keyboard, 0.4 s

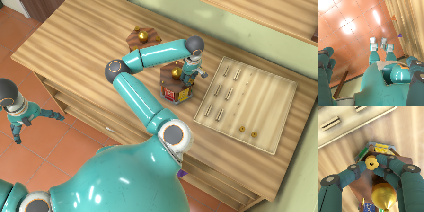R 102 1109 688, -1 100 0, -74 0 -67, 13, tips 0 -16 145, 12 17 147, -12 11 146. L -421 882 372, 0 100 0, 88 0 47, 126, tips 0 75 145, 12 -74 147, -12 -74 147. Base. Camera 1257, -3 89 45, 100 3 0

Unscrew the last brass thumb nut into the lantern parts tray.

R> f4 w1 x13 thumb 0 1 -1 index 0 -1 -2
